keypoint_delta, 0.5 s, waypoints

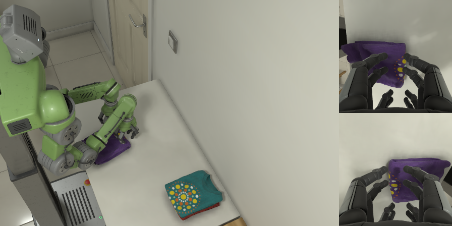R -147 1571 1043, -7 100 -6, -78 -9 -62, 34, tips 18 -25 146, 18 25 147, -18 25 146, -18 -25 146. L -234 1569 1131, -9 99 -7, 78 11 62, 34, tips 18 25 147, 18 -25 146, -18 -25 146, -18 25 147. Base. Camera 1658, 4 79 61, 100 -5 0

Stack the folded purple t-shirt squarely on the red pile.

R501528508502500503496499496t500500500i500499500m500500500r500500500 L514530509502501505496500498t500500500i500500500m500500501r500501500 B500500500
